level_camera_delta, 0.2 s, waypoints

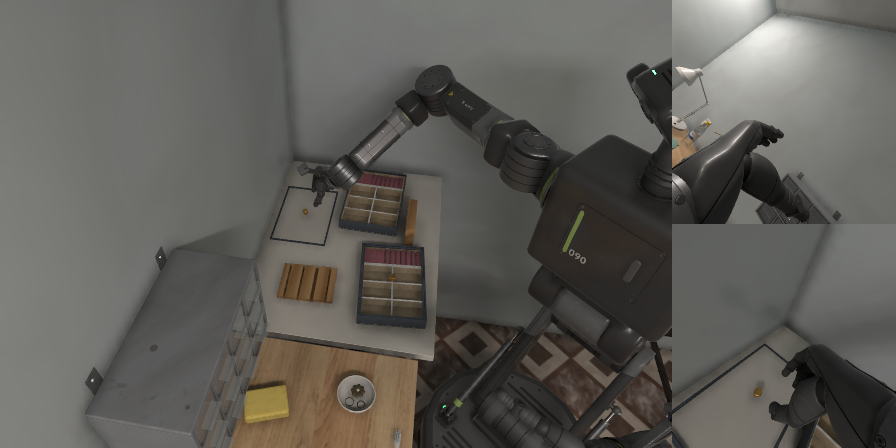R -63 1000 1084, -29 96 2, -12 -5 99, 26, tips 15 20 125, 15 78 125, 6 44 74, -10 40 66, -21 40 59. L 189 596 241, -85 -15 50, 42 36 83, 96, tips 15 12 123, 21 -106 124, 4 -106 125, -13 -107 122, -28 -104 102. Camera 1075, 0 72 70, 100 0 0

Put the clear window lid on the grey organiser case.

R481518502498495501497t500499500i500497500m500500500r500500499l500500500 L500500500500500500500
